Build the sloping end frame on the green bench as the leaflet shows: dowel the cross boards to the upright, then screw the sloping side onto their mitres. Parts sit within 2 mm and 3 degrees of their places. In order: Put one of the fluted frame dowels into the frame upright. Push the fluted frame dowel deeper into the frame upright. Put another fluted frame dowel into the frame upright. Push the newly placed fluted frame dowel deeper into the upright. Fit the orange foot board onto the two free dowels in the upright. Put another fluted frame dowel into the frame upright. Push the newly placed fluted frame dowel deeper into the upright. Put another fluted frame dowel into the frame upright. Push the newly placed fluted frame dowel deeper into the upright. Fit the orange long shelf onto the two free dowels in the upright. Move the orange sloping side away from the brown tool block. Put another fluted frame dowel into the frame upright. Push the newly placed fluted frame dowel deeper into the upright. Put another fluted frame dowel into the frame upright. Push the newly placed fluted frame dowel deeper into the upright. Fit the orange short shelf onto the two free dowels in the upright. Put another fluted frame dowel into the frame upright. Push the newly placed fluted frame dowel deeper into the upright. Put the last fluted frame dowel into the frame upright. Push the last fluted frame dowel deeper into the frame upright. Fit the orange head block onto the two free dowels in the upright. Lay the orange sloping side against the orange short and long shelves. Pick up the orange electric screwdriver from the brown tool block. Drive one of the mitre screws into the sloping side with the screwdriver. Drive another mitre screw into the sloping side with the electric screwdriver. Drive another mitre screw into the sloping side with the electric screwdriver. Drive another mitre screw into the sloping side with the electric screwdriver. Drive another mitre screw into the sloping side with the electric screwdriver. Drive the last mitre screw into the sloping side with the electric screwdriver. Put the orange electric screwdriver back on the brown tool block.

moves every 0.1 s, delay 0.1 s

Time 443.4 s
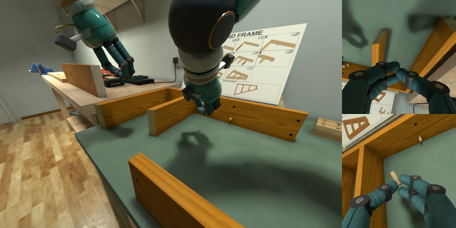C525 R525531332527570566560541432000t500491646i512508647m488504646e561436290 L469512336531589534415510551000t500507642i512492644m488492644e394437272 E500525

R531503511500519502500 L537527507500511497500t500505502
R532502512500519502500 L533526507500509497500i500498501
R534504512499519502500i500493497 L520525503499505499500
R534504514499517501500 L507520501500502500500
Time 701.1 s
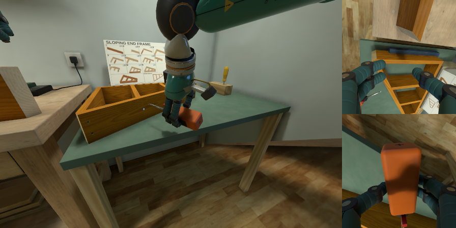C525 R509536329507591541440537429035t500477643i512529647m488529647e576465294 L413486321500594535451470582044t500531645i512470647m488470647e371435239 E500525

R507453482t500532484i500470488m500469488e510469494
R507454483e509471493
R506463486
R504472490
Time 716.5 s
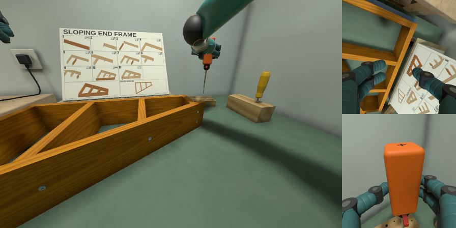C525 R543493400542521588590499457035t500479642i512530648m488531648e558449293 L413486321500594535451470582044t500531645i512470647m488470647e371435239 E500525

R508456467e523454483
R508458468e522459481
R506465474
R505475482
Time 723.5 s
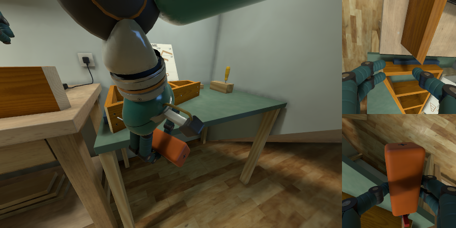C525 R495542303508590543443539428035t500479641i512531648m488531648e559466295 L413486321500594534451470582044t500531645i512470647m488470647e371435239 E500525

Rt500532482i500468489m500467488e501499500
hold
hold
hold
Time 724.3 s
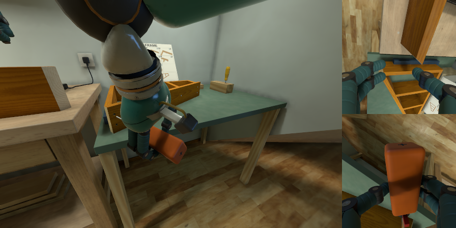C525 R493541305508590542443539428035t500479642i512531648m488531648e558466295 L413486321500594535451470582044t500531645i512470647m488470647e371435239 E500525

R497499503
hold
R500499500
hold
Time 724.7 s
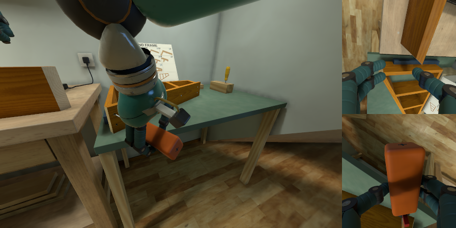C525 R492541307508590542442539428035t500479642i512531648m488531648e557466295 L413486321500594535451470582044t500531645i512470647m488470647e371435239 E500525

hold
R498499501500500499500
R497499502
R495498504
R495498504
R495499504
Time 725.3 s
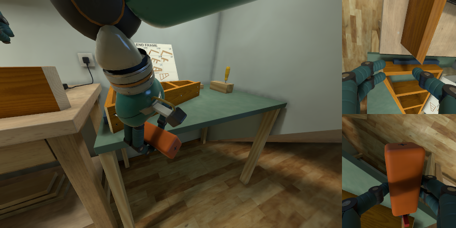C525 R491541308509590542443539428035t500479642i512531648m488531648e556466295 L413486321500594535451470582044t500531645i512470647m488470647e371435239 E500525

R495499504
hold
hold
hold
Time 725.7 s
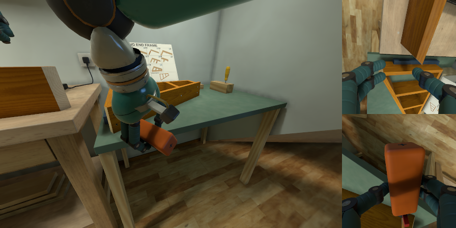C525 R489541310509590542443539428035t500479642i512531648m488531648e554466295 L413486321500594535451470582044t500531645i512470647m488470647e371435239 E500525

R497500502
R494500504
R493500505500499500500
R494499505
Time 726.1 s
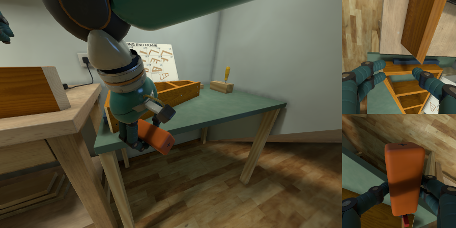C525 R487541311509590542443539428035t500479642i512531648m488531648e553466295 L413486321500594535451470582044t500531645i512470647m488470647e371435239 E500525

R495498504
R495498503
R496498502
R497498501
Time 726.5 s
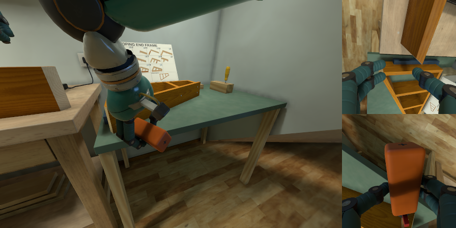C525 R485541312509590542443539428035t500479642i512531648m488531648e551467295 L413486321500594535451470582044t500531645i512470647m488470647e371435239 E500525

R497498502
hold
hold
R497498501
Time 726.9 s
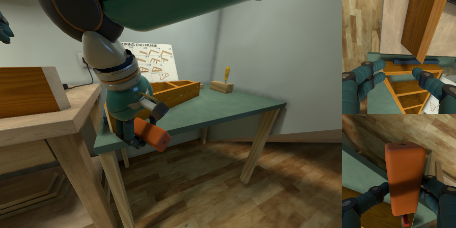C525 R485541312510590542444539428035t500479642i512531648m488531648e551467295 L413486321500594535451470582044t500531645i512470647m488470647e371435239 E500525

hold
R495498503
R494498504
R493497505
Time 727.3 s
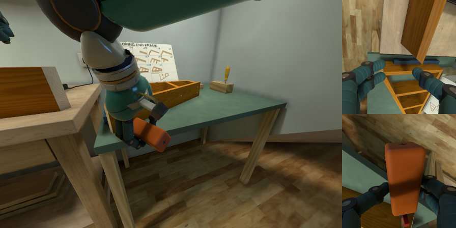C525 R485541312510590542444540427035t500479641i512531648m488531648e550467295 L413486321500594535451470582044t500531645i512470647m488470647e371435239 E500525

R492497506
R491497506t500529488i500466487m500466487
R491496506
R491496506
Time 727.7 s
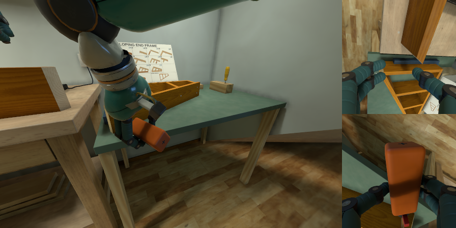C525 R484541313511590541444540427035t500478642i512530648m488531648e549467295 L413486321500594535451470582044t500531645i512470647m488470647e371435239 E500525

hold
hold
R491497507
hold
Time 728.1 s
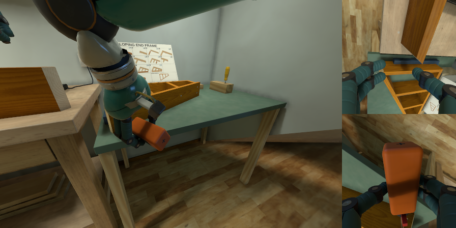C525 R484541313511590541444540428035t500477643i512529648m488530648e549467295 L413486321500594535451470582044t500531645i512470647m488470647e371435239 E500525

hold
hold
hold
R492498506
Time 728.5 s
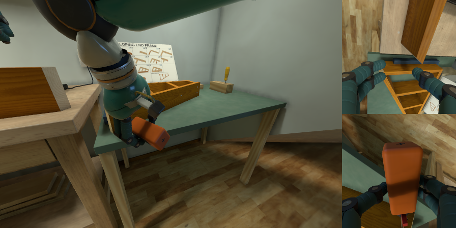C525 R484541313511590541444540428035t500477643i512529648m488530648e549467295 L413486321500594535451470582044t500531645i512470647m488470647e371435239 E500525

R491498507
hold
R490498507
hold
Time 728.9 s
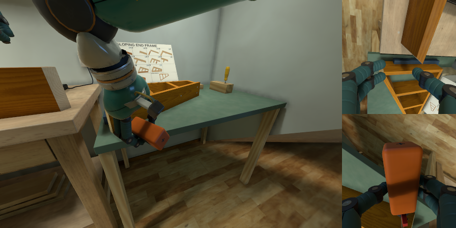C525 R484541314511590541444540428035t500477643i512529648m488530648e549467295 L413486321500594535451470582044t500531645i512470647m488470647e371435239 E500525

R490497507
R489497507
hold
hold
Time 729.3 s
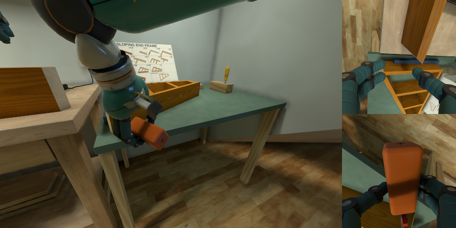C525 R483541314511590541444540428035t500477643i512529648m488530648e548467295 L413486321500594535451469582044t500531645i512470647m488470647e371435239 E500525

R490497507
R490497507
hold
R490496507
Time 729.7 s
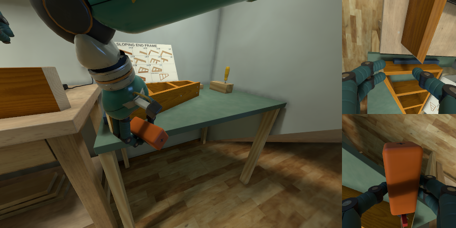C525 R483541314511590542444540428035t500477643i512529648m488530648e548467295 L413486321500594535451469582044t500531645i512470647m488470647e371435239 E500525

R490497507
R490497507
hold
R490497507
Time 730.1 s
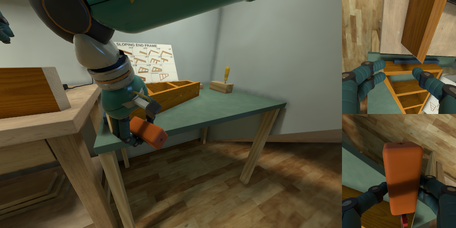C525 R483541314511590542444540428035t500477643i512529648m488530648e547467295 L413486321500594535451469582044t500531645i512470647m488470647e371435239 E500525

R490497507
hold
R490497507
hold
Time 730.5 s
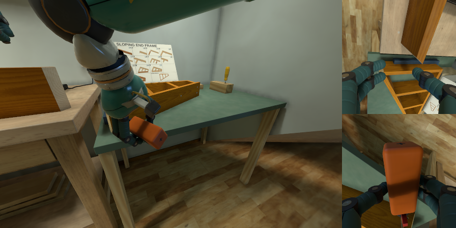C525 R483541314511590542444540428035t500477643i512529648m488530648e547467295 L413486321500594535451469582044t500531645i512470647m488470647e371435239 E500525

hold
R490497507
hold
hold
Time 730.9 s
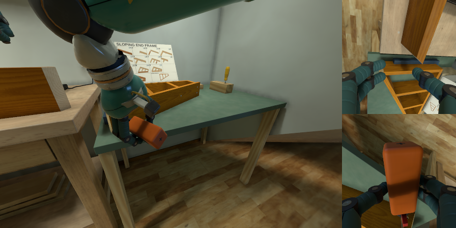C525 R482541315511590542444541428035t500477643i512529648m488530648e547467295 L413486321500594535451469582044t500531645i512470647m488470647e371435239 E500525

R490497507
hold
hold
R490497507
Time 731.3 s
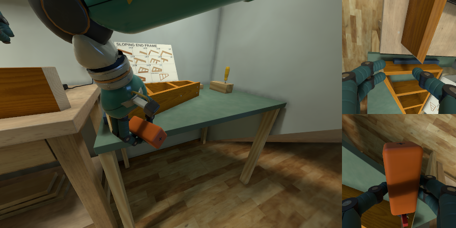C525 R482541315511590542444541428035t500477643i512529648m488530648e547467295 L413486321500594535451469582044t500531645i512470647m488470647e371435239 E500525

hold
hold
R490497507
hold
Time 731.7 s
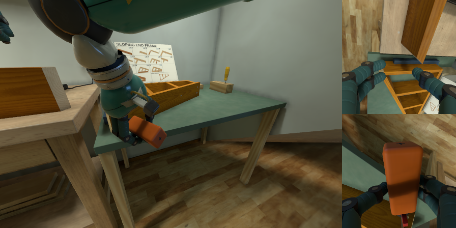C525 R482541315511590542444541428035t500477643i512529648m488530648e547467295 L413486321500594535451469582044t500531645i512470647m488470647e371435239 E500525

hold
R489497506
hold
R490497507
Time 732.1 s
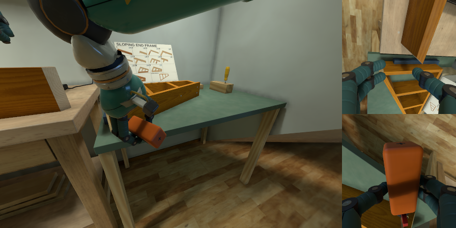C525 R482541315512590542444541428035t500477643i512529648m488530648e546467295 L413486321500594535451469582044t500531645i512470647m488470647e371435239 E500525

hold
R490498507
hold
R490497507
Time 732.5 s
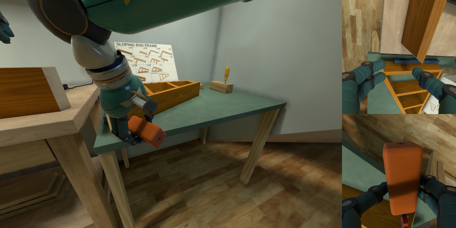C525 R482541315512590542444541428035t500477643i512529648m488530648e546467295 L413486321500594535451469582044t500531645i512470647m488470647e371435239 E500525

R489497507
hold
hold
hold
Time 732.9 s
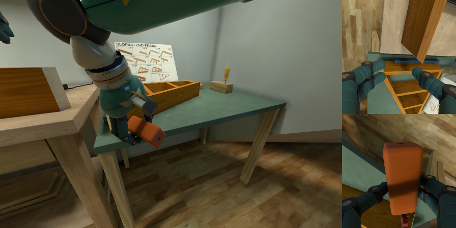C525 R481541316512590542444541428035t500477643i512529648m488530648e546467295 L413486321500594535451469582044t500531645i512470647m488470647e371435239 E500525

R489497507
hold
hold
hold
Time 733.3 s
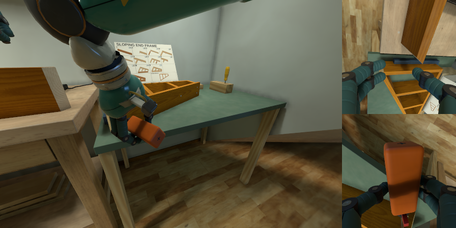C525 R481541316512590542444541428035t500478643i512530648m488530648e545467295 L413486321499594535451469582044t500531645i512470647m488470647e371435239 E500525

hold
hold
hold
hold
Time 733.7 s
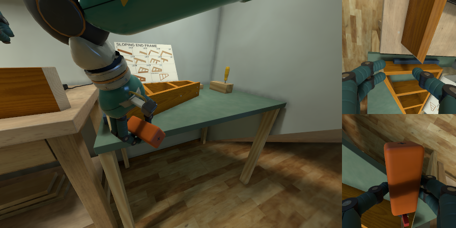C525 R481541316512590542444542428035t500478643i512530648m488530648e545467295 L413486321500594535451469582044t500531645i512470647m488470647e371435239 E500525

hold
hold
hold
hold
hold
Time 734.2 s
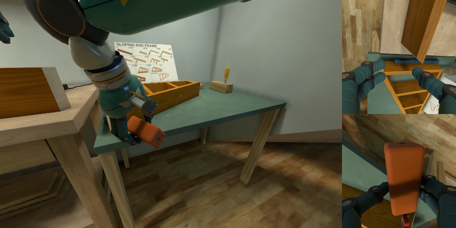C525 R481541316512590542444542428035t500478643i512530648m488530648e545467295 L413486321500594535451469582044t500531645i512470647m488470647e371435239 E500525

hold
hold
hold
hold
hold
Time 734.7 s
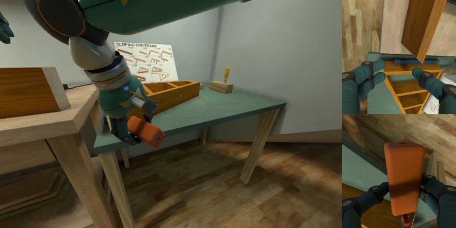C525 R481541316512590542444542428035t500478643i512530648m488530648e545467295 L413486321500594535451469582044t500531645i512470647m488470647e371435239 E500525

R492497505500500503500
R495498503500500502500
R499499501
R504498497499500501500
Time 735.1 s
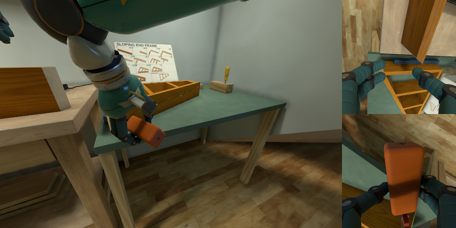C525 R482541315512589543444542429035t500478643i512530648m488530648e545467294 L413486321500594535451470582044t500531645i512470647m488470647e371435239 E500525

R511495490499500500500e510492501
R518489483t500532484i500469488m500469488
R519478479
R517469475
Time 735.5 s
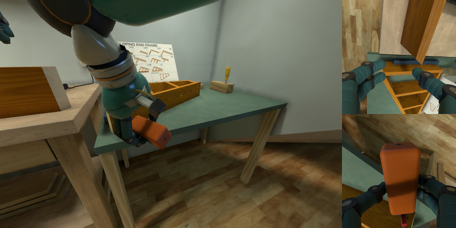C525 R486539311512590543444542428035t500476644i512528647m488529647e550464294 L413486321500594535451470582044t500531645i512470647m488470647e371435239 E500525

R514463474
R511463475
R509468480
R507477486
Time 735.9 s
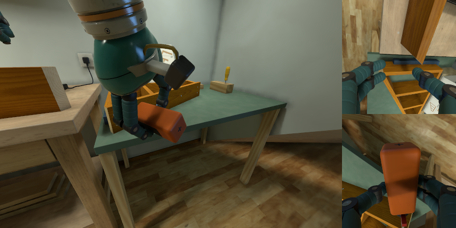C525 R492525301512590543444541428035t500476644i512529647m488529647e556456294 L413487321500594535451470582044t500531645i512470647m488470647e371435239 E500525

R503488492
hold
hold
R500499500
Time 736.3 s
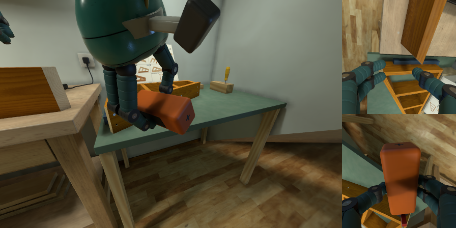C525 R494519297512590542444541428035t500476644i512528647m488529647e557452294 L413487321500594535451470582044t500531645i512470647m488470647e371435239 E500525

hold
hold
R500498500
R500498501
hold
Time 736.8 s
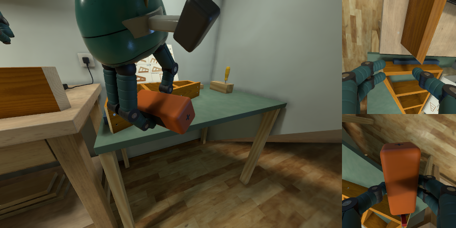C525 R494518297512590542444541428035t500476644i512528647m488529647e557452294 L413487321500594535451470582044t500531645i512470647m488470647e371435239 E500525

hold
hold
B502499501
Rt500533483i500470489m500470489 B508496503
B516492507
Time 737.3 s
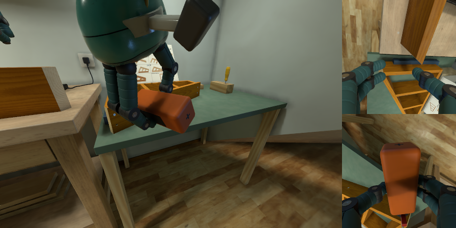C525 R494518297512590542444542428035t500476644i512529647m488529647e557452294 L413486321500594535451470582044t500531645i512470647m488470647e371435239 E500525

B525488511
B533484515
B540480518
B546477521
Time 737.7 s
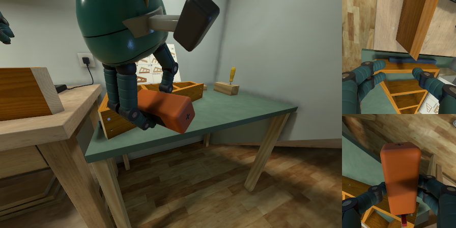C525 R494518297512590542444542428035t500477644i512529647m488529647e557452292 L413487321500594535451470582044t500531645i512470647m488470647e370435238 E500525

B552474524
B556473526
B559471527
B561470528
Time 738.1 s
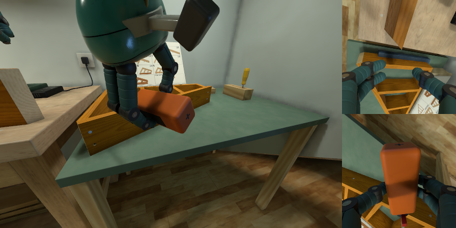C525 R494518297512590542444542428035t500477644i512529647m488529647e556452290 L413486321500594535451470582044t500531645i512470647m488470647e370435237 E500525

B563470528
B563470528
B561471528
B558472527
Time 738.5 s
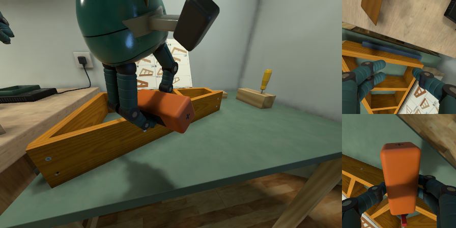C525 R494518297512590542444541428035t500477644i512529647m488529647e556452290 L413487321500594535451470582044t500531645i512470647m488470647e370435237 E500525

B554474525
Rt500534482 B549476522
B543479520
B537482517
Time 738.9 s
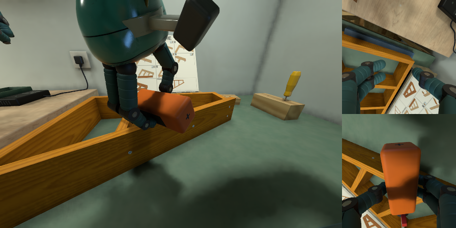C525 R494518297512590542444541428035t500477644i512529647m488529647e556452291 L413487321500594535451470582044t500531645i512470647m488470647e370435237 E500525

B529485513
B521489509
B513493506
hold
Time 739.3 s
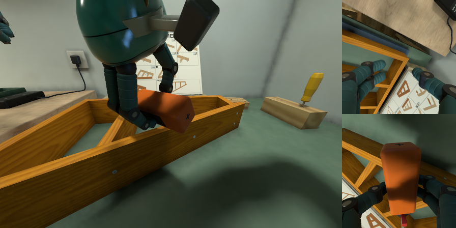C525 R494518297512590542444541428035t500477644i512529647m488529647e557452293 L413487321500594534451470582044t500531645i512470647m488470647e371435238 E500525

hold
hold
hold
hold
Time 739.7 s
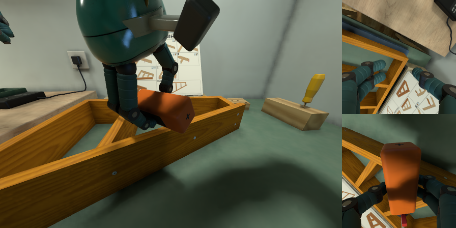C525 R494518297512590542444542428035t500477644i512529647m488529647e557452294 L413486321500594535451470582044t500531645i512470647m488470647e371435239 E500525

hold
hold
hold
R506495508500498497500
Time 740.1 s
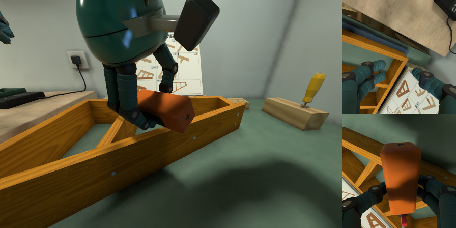C525 R494518297512590542444541428035t500477644i512529647m488529647e557452294 L413487321500594535451470582044t500531645i512470647m488470647e371435239 E500525

R512491517500495493500
R519486528500491489500
R524482535500489485500
R527480538500488484500
